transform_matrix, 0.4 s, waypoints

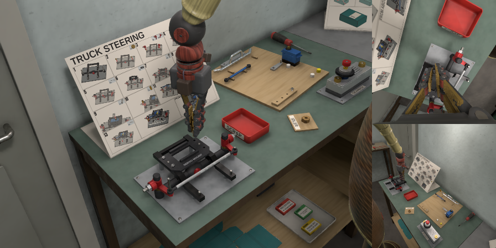R 496 338 983, 0 0 -100, -86 -50 0, 7. Base. Camera -200 773 1621, 68 -40 -61, -55 -83 -7
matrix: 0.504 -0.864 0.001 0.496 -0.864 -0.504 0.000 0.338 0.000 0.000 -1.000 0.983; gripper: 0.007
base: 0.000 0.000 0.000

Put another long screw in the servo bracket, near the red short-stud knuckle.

matrix: 0.504 -0.864 0.000 0.495 -0.864 -0.504 -0.001 0.338 0.001 0.000 -1.000 0.979; gripper: 0.006
